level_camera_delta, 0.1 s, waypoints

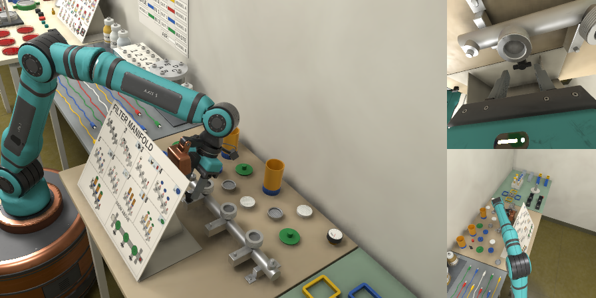R -51 807 869, -35 91 -24, 56 0 -83, 52. Base. Camera 901, 3 61 80, 100 -5 0

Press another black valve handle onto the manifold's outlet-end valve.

R479426549500501500500 B500500500
